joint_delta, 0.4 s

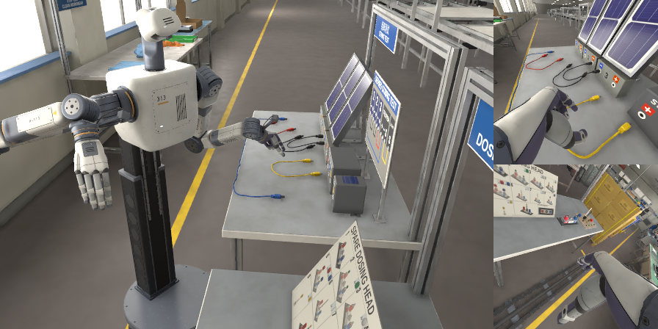R joints 107 104 -83 139 74 -89 57, 363 -422 325, 0 0 -100, 91 -42 0, 96, tips 15 -12 123, 21 106 124, 4 106 125, -13 107 122, -28 104 102. L joints -27 8 20 141 -33 -98 115, 272 481 102, 50 35 -79, 58 -82 0, 26, tips 15 -19 124, 15 -75 126, 6 -43 74, -10 -40 66, -21 -39 59. Torso joints 779. Base. Camera 1236 -849 863, -59 67 -45, 75 66 0

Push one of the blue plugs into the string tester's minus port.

R497502494491497510492500 L505499490501489493498501t499500501i500500500m500500500r500500500l500500500 B507489500
